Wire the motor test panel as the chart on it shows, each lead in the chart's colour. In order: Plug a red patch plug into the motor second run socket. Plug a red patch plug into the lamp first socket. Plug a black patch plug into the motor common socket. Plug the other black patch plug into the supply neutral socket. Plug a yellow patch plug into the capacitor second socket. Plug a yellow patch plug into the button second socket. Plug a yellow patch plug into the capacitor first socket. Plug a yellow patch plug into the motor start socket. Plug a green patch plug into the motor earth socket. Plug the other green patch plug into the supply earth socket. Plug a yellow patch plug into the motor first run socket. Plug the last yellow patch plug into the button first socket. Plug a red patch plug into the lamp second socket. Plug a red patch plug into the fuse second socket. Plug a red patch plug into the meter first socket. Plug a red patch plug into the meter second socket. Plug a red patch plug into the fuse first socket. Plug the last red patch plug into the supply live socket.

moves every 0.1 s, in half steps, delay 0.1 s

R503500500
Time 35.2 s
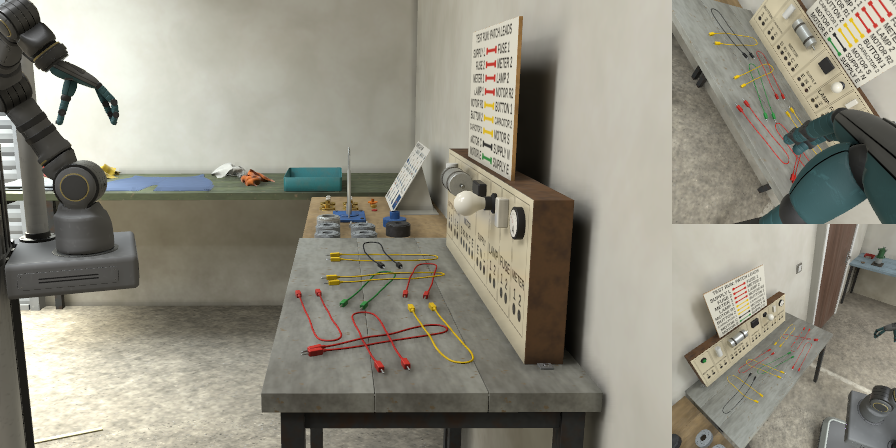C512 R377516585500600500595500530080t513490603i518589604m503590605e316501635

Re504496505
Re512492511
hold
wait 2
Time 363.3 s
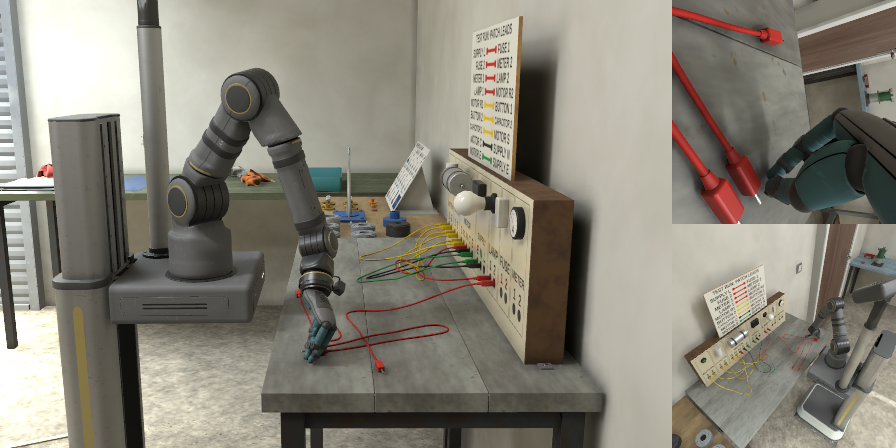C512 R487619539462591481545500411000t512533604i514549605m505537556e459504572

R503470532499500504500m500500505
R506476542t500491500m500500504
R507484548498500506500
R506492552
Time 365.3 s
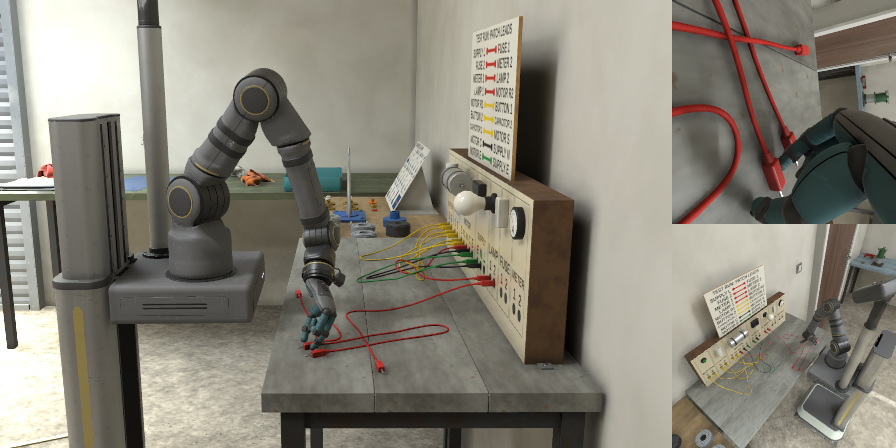C512 R486620556458588479545500411017t513518604i513560605m506537562e463504578

R509472502498500503500
R519466502497500508500
R529462504496500509500
R535466506496500509500
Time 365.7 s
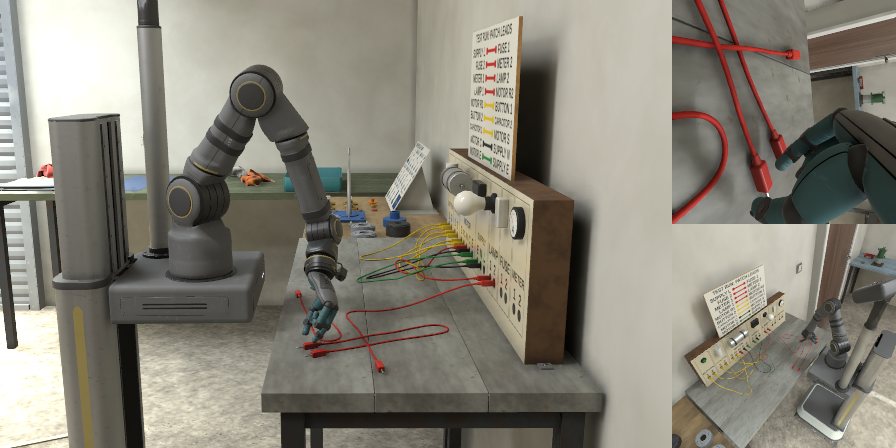C512 R487616556456587478545500411017t513518604i513560605m506537562e461503579

R537472508497500508500
R528482506
hold
R509496502499500502500
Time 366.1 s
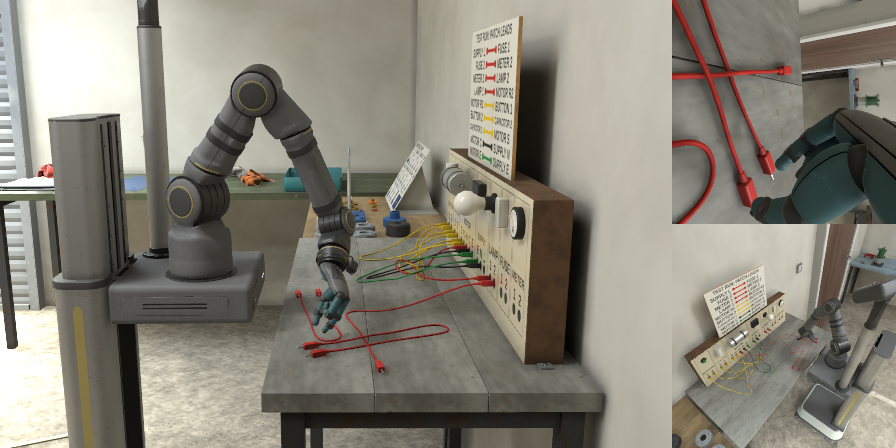C512 R492612558453585477545500411017t513518604i513560605m506537562e462503580

R503498500
hold
hold
R495506494496504509500t500502500i500498500
R490512490492506517500t500504500i500496500
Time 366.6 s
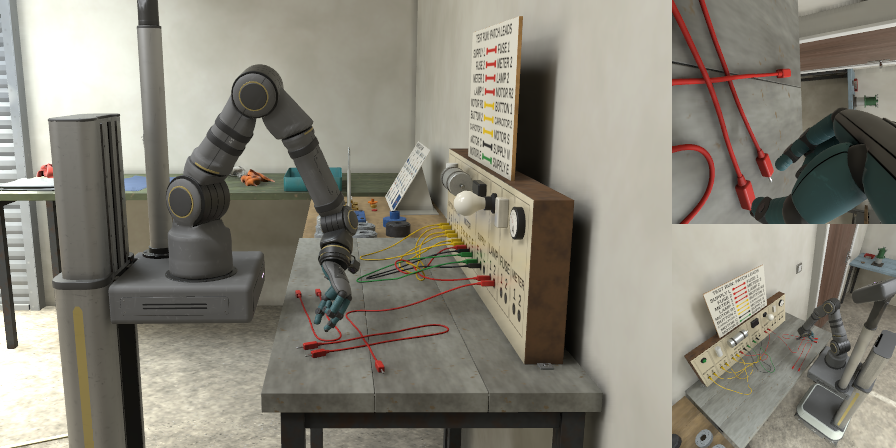C512 R492612558453585476545500411017t513518604i513560605m506537562e462503580

R487520488487510528500t501514497i502487497m500500498
R485524486485512534500t500502500i500499500m499500500
R487528488484514538500t500498501m500500501
R487532490484514538500e564568481
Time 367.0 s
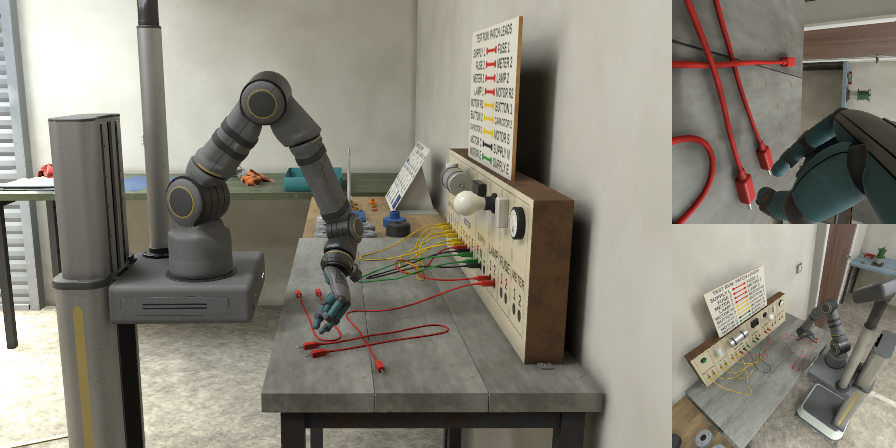C512 R490614556441576474540500409007t513525603i513554604m505537561e469509578

R487538490486512532500
R489540492490508523500
R492532494
R495520496
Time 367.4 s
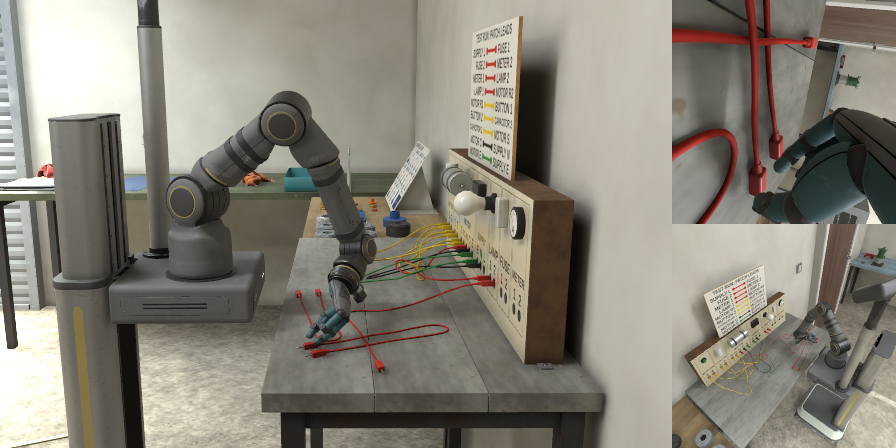C512 R488619554428564473535500406012t513522605i513557605m506537563e477518575

hold
hold
hold
Rt500504500i500498500
Rt500506500i500496500
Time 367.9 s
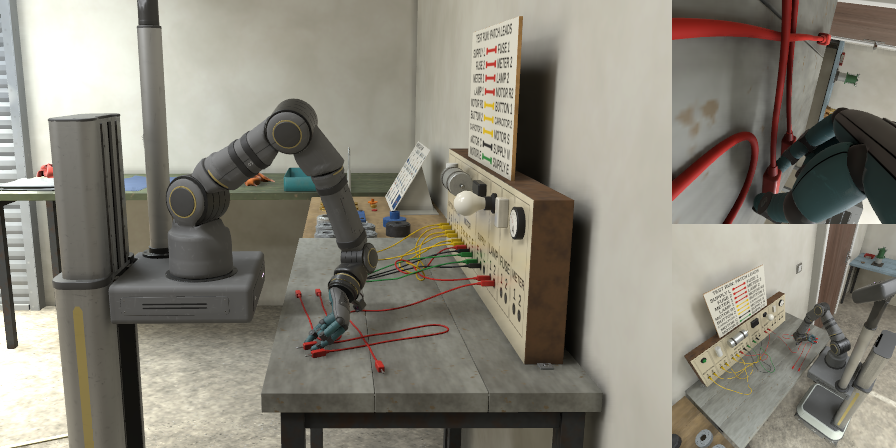C512 R487621554427563473534500406012t512522605i513557605m506537563e478519575

Rt500506500
Rt500506500i500496500
Rt500506499i500496500
Rt500506499i500496500
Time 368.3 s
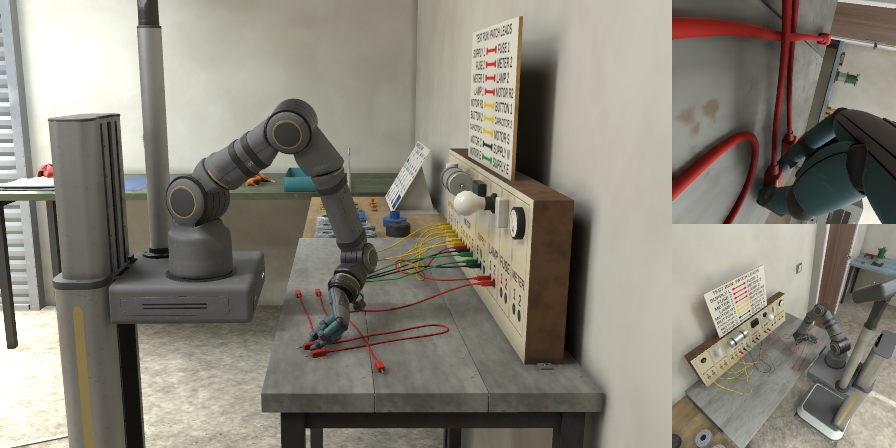C512 R487621554427563473535500406003t512529605i513552605m506537563e478519575

Rt500501500i500499500
Rt502512496i502488496m500500499
Rt504524489i505476489m500500497
Rt505532482i507469482
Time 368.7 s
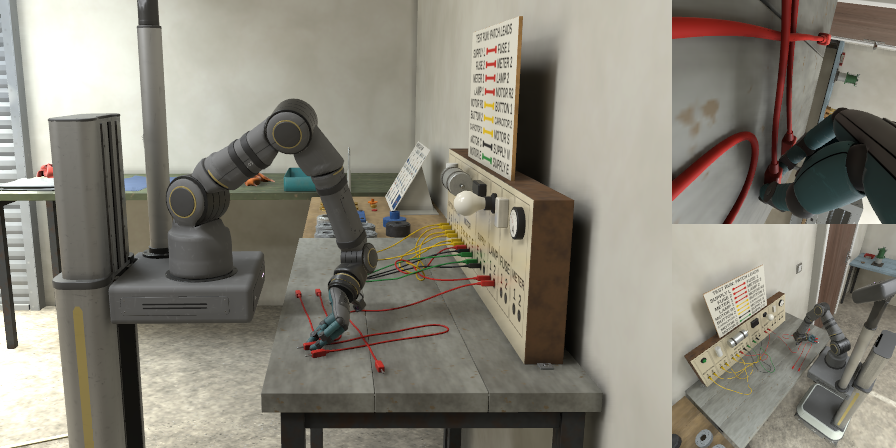C512 R487621554427563473535500406000t512531604i513550605m506537561e478519575

Rt503525488i505476488m500500497
Rt502517493i503482492m500500497
Rt502513495i503486494
Rm500500497
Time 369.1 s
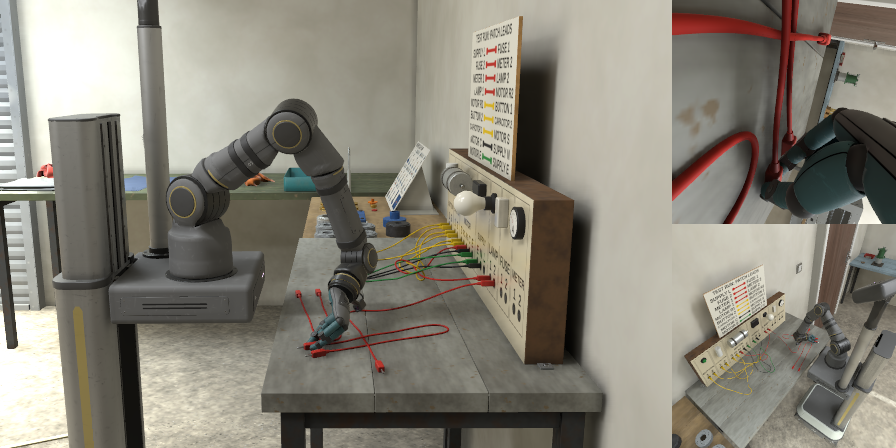C512 R487621554427563473535500406000t512532604i513550605m506537558e478519575

hold
Rt502515494i502484494m500500497
Rt502518492i502481492
Rt503520491i503479491m499497498
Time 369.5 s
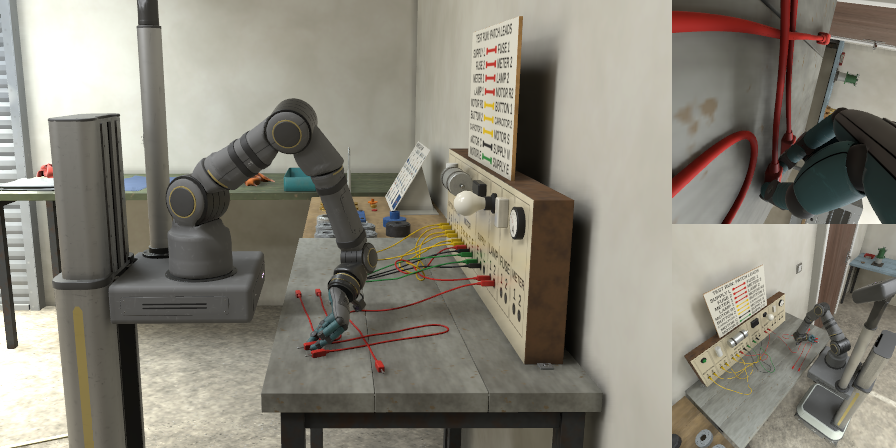C512 R487621554427563473534500406000t512532604i513551605m506537555e478519575

hold
hold
hold
hold
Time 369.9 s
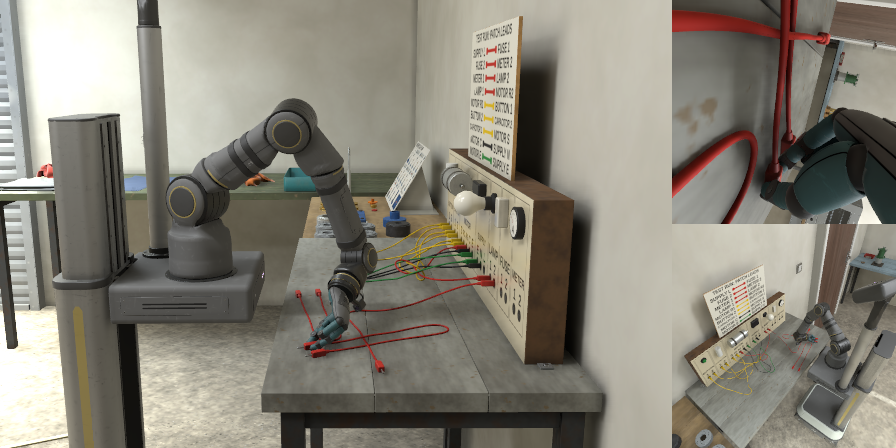C512 R487621554427563473534500406000t512532604i514551605m505534553e478519575

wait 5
R509480502
R521458506500494500500
R543438512500476500500
R563430520500452500500
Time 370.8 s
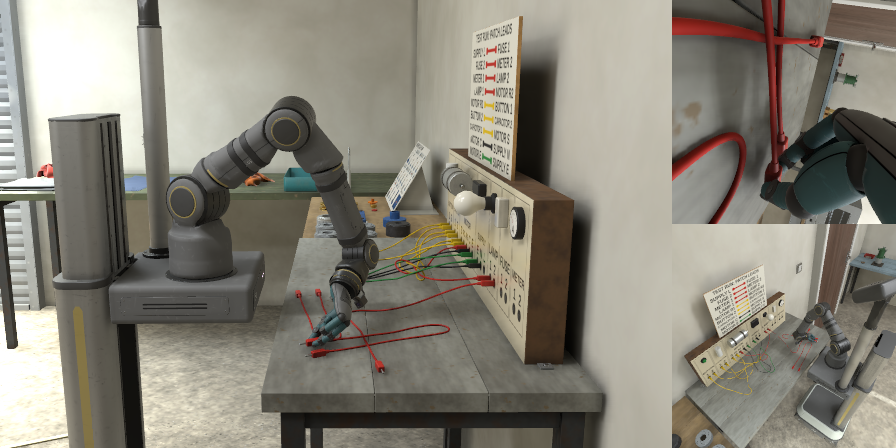C512 R490616555428563471537500407000t512532604i514551605m505534553e476517576

R578438526500432500500
R582448527500420500500
R580458527499416502500
R574466525499414502500
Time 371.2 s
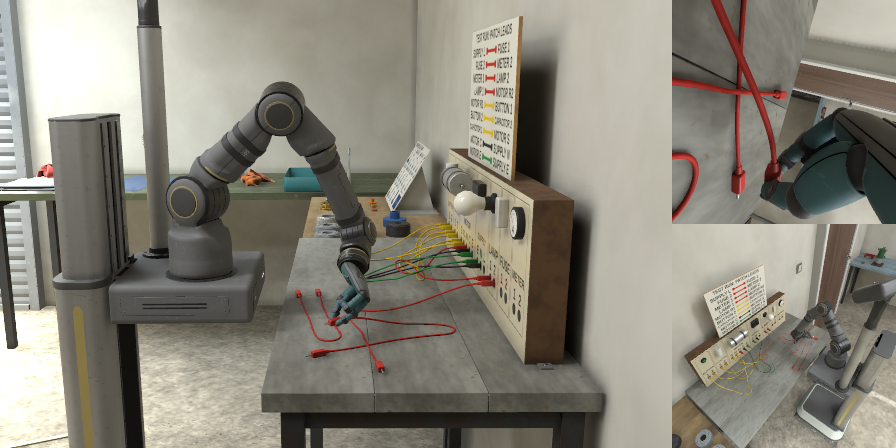C512 R502608558443563448568500426000t512532604i514550605m505534553e472510582

R569472524499414502500
R566476522500412500500
R563478520500412500500
R560480520500414500500
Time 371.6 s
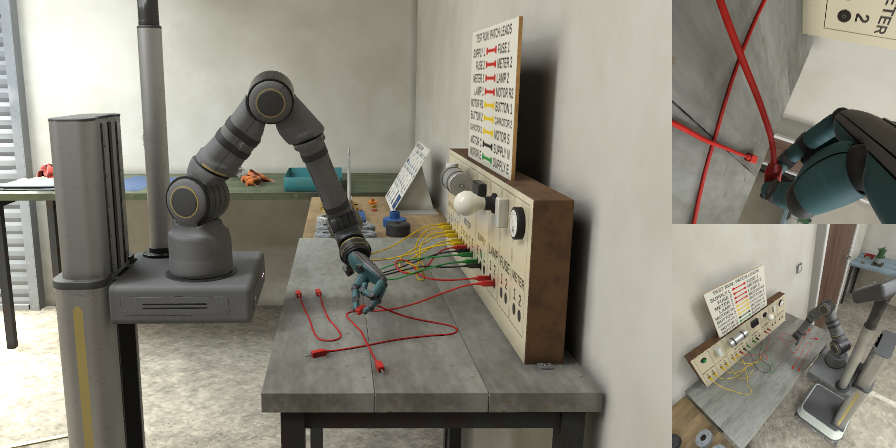C512 R513604560471563428593500463000t512532604i514550605m505534553e466505585

R557480518500414500500
R557482518500414500500e454474491
R556482515500412500500e455478484
R556482515500412500500
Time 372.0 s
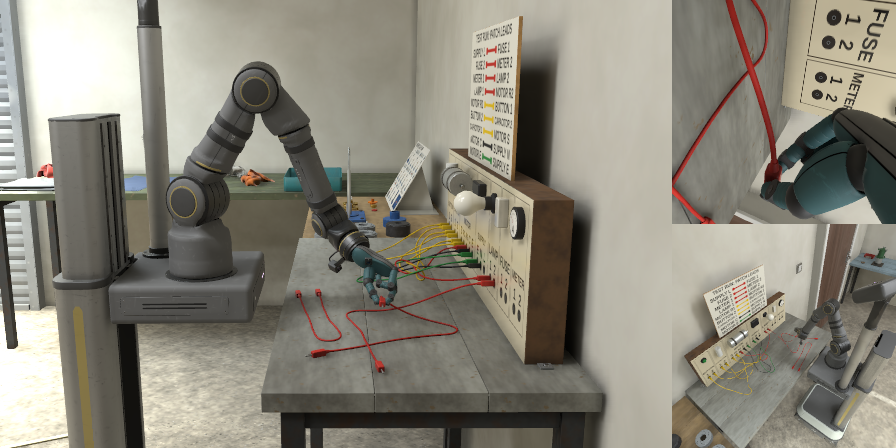C512 R523601563505562422600500506000t512532604i514550605m505534553e459500584

R558484513500412500500
R558484513500412500500
R557484510500414500500
R557486510500412500500
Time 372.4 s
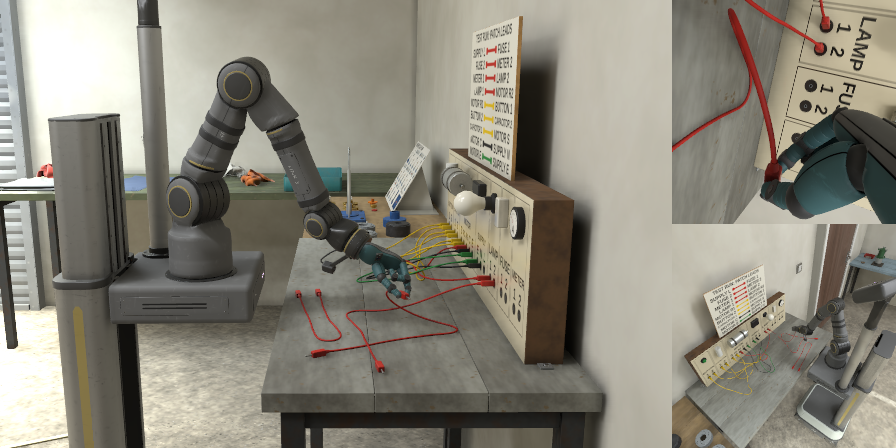C512 R533599565539562432587500549000t512532604i514550605m505534553e454499580

R561486508500412500500
R564488508500412500500e489534404
R566488505500416500500e493548392
R569488502500418497500e502558397
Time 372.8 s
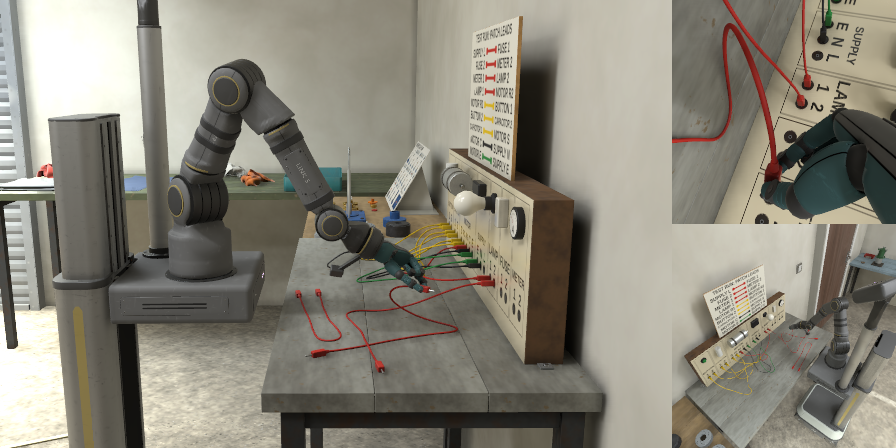C512 R543597569564562455557500582000t512532604i514550605m505534553e453502569

R577490500501420496500e529562422
R586496499500418497500e558570449
R596510502498418499500
R604526505498420503500
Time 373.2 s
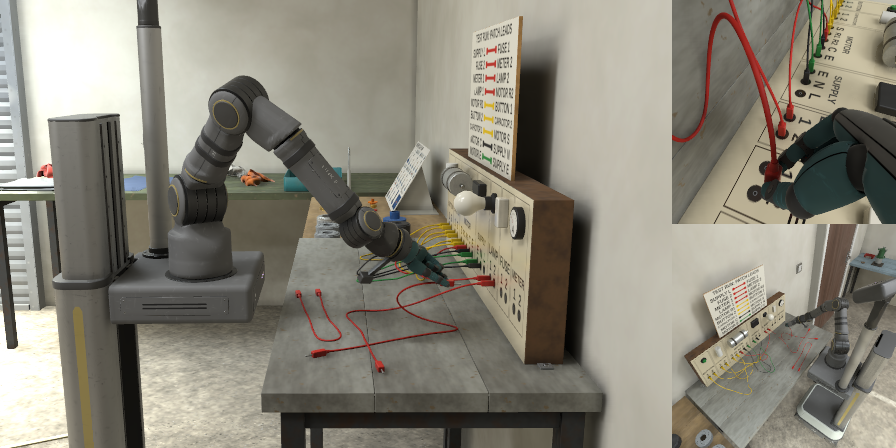C512 R556595570579560485520498598000t512532604i514550605m505534553e459512559

R597540508498438503500
R585548506
R564542505
R546532502497494500500
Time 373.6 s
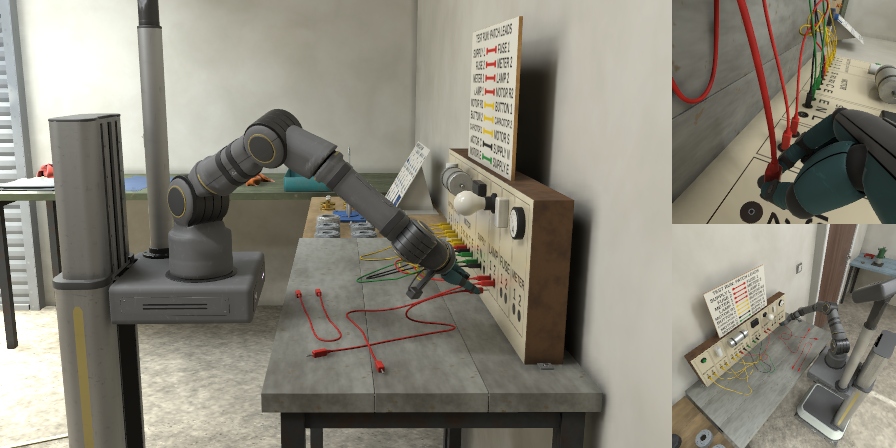C512 R569601571579561506493499600000t512532604i514550605m505534553e473527558

R527520500
hold
hold
hold
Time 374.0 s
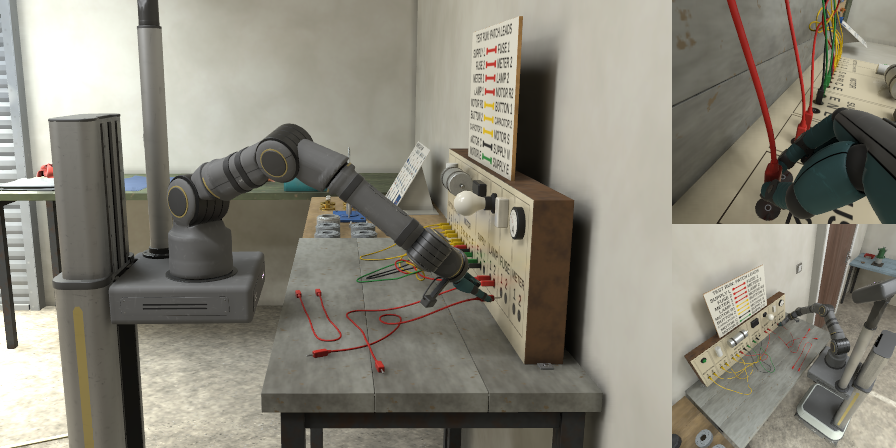C512 R573604571579561506492500600000t512532604i514550605m505534553e476530559

hold
R504498501500510500500
R507498500500516503500
R509498502500516503500
R509498502
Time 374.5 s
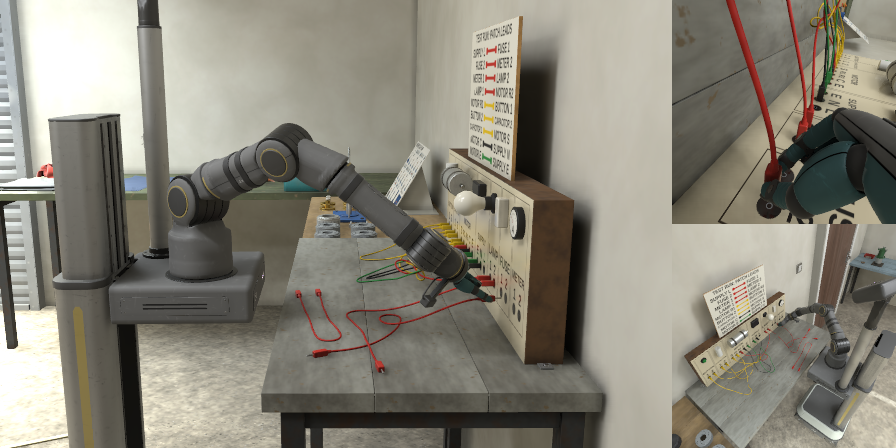C512 R573604571579562503497500600000t512532604i514550605m505534553e476529559

R510498500
R513498500
R513500500
R514500501
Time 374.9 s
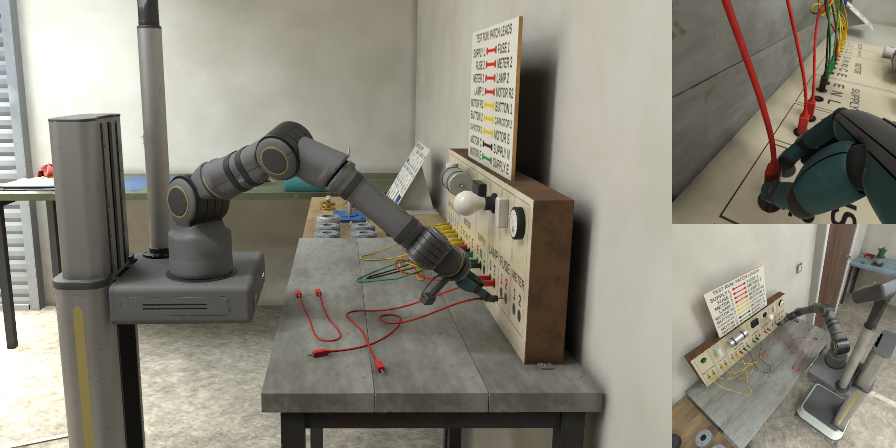C512 R575603571578562500500500600000t512532604i514550605m505534553e476530560

R517500498
R520500497
R524500495
R524500495
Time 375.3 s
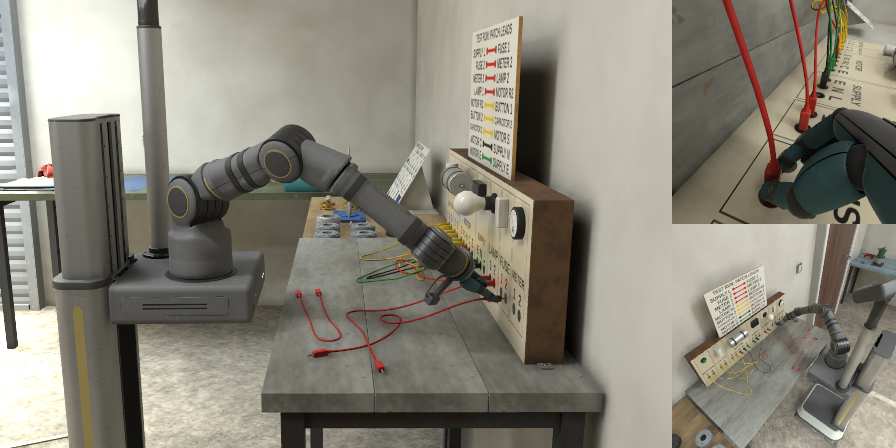C512 R577604571578562500500500600000t513532604i515551605m505534553e478532561

R524500495
R525500494
hold
R518500493
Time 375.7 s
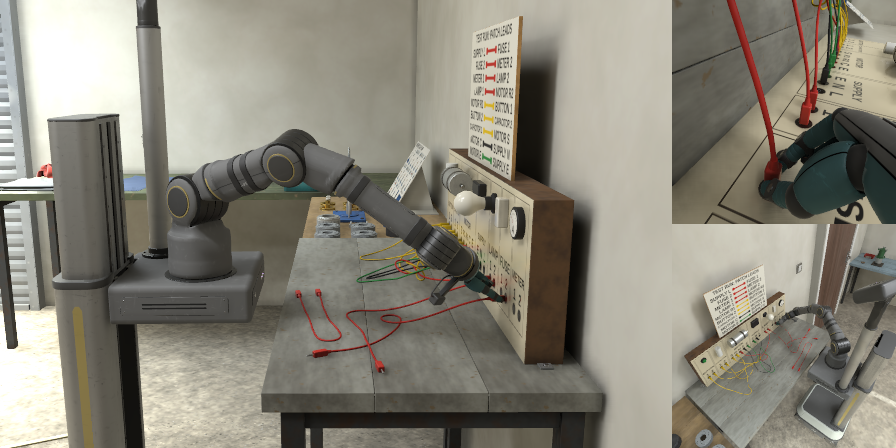C512 R579604571578563501499499600000t513533604i515551605m505534553e479533561

hold
hold
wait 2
R504502498
R497500500
